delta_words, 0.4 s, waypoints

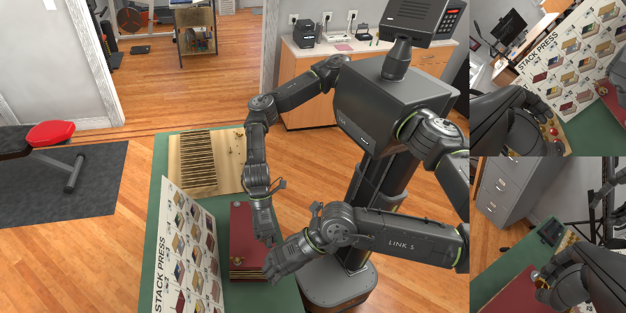R 84 753 457, 0 100 1, 20 1 -98, 7, tips 12 28 104, 20 45 104, 6 50 106, -9 36 47, -18 35 43. L 97 656 320, 0 100 0, 98 0 19, 34, tips 12 -16 104, 17 -62 106, 4 -62 105, -11 -63 102, -23 -65 92. Base. Camera 922, -1 68 74, 100 2 0

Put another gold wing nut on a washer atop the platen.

R right 8 down 24 near 40 cw 1 close 7t501513496i499496499m499492496r500500500l500500500 L away 1 close 1t500500500i500500500r500500500l500500500 B500500500
